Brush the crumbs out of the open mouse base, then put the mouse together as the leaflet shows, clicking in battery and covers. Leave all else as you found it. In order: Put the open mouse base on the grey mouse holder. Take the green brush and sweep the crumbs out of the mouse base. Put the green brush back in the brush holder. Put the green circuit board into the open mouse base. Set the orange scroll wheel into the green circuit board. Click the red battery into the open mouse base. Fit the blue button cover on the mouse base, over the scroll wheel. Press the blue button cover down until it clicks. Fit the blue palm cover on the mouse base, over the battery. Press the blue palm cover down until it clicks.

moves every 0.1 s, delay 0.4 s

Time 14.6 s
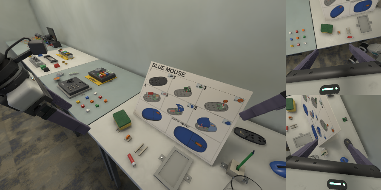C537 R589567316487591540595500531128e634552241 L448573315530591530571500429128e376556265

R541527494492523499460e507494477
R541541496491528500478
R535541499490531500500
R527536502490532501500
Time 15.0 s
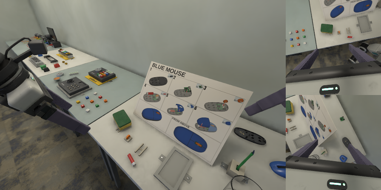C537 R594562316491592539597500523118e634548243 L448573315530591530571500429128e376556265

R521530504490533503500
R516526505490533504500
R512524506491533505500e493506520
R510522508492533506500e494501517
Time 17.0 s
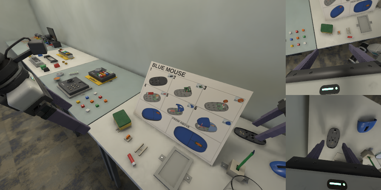C537 R624614333470594518447500415074e631558247 L448573315530591530571500429128e376556265

R494518505
R494518504
R496513502500501499500
R498507501
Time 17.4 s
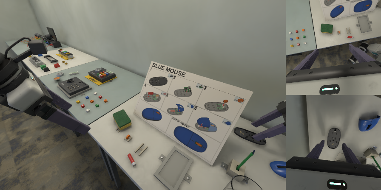C537 R624614334470593520445500417074e631559247 L448573315530591530571500429128e376556265

R499502500500500500500
hold
R500500500
R500500500500500500481
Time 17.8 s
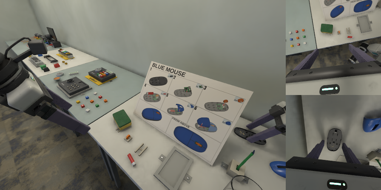C537 R622621335470593520444500417074e630561248 L448573315530591530571500429128e376556265

hold
hold
hold
hold
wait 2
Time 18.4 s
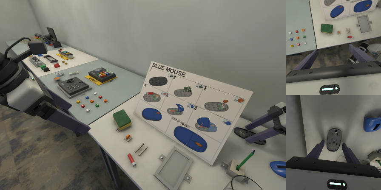C537 R621622336470593520444500417074e630561248 L448573315530591530571500429128e376556265

R500500500500500500496
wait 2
R500496500
R499491499500498500500
R495480494500487500500
R491469488500475500500
R487462484500468500500
R484459480500466500500
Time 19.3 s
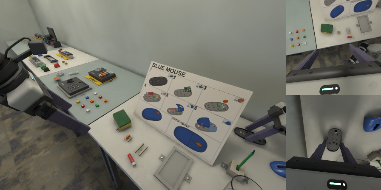C537 R621621335470593520444500417059e630561248 L448573315530591530571500429128e376556265

R481457476499465500500
R478457474499464500500e498482510
R474457471499465500500e501476504
R471458467499467500500e504471498
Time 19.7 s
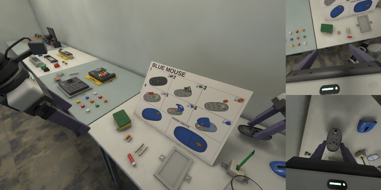C537 R618609331466593510474501403059e629558251 L448573315530591530571500429128e376556265

R468462464500471501500e506469492 Le500502500
R465467462499474501500e505470489 Le500502500
R459475462499474501500e502476494
R453484466499473501500e498483502
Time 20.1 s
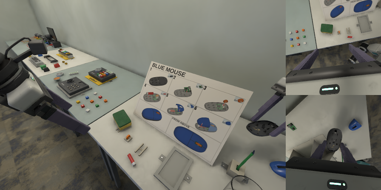C537 R608590319466594491528500404059e629550254 L448573315530591530571500429128e376556265

R449498473499470501500e492486514
R446511481499466501500e485489526
R447522490499466501500e480489532
R449530496499467501500
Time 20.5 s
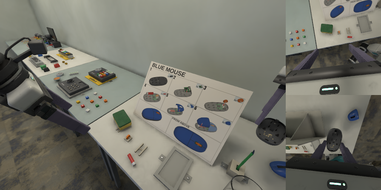C537 R593575303474594477566500425059e631537251 L448573315530591530571500429128e376557265

R452535501500468501500
R455539505500468501500
R458538507500467501500e459502539
R461536507500466501500e458500534
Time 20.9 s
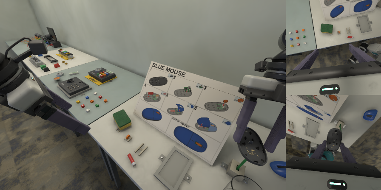C537 R570579294489594466594499466059e625532261 L448573315530591530571500429128e376557265

R468530507501466501500e460504528
R474525506501465501500e464507522
R480521505501465501500e468498516
R483517504501465501500e472495512
